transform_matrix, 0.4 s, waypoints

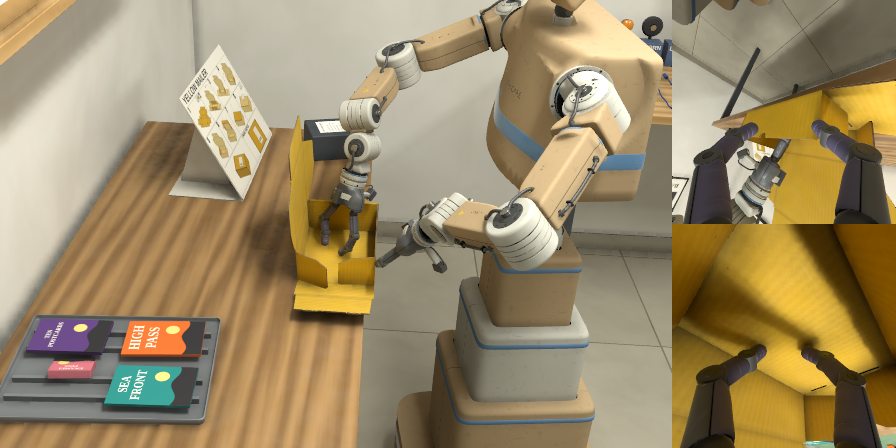R 452 -30 19, 25 20 -95, -61 79 0, 40, tips 0 -29 146, 0 28 146. L 336 98 76, 30 -66 -69, 75 61 -26, 63, tips 0 41 146, 0 -38 147. Base. Camera 597 1700 1048, -7 -87 -49, -100 7 3
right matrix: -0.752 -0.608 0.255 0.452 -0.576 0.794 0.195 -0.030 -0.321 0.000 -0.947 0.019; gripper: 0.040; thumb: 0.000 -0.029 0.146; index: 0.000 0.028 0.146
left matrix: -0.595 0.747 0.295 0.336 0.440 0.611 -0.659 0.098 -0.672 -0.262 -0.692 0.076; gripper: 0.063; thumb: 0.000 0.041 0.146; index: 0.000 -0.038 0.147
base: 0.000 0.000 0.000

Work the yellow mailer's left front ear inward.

right matrix: -0.751 -0.612 0.246 0.449 -0.583 0.791 0.188 -0.033 -0.309 -0.002 -0.951 0.008; gripper: 0.025; thumb: 0.000 -0.026 0.147; index: 0.000 0.023 0.146
left matrix: -0.699 0.703 0.130 0.340 0.393 0.529 -0.752 0.101 -0.598 -0.475 -0.646 0.083; gripper: 0.059; thumb: 0.000 0.038 0.146
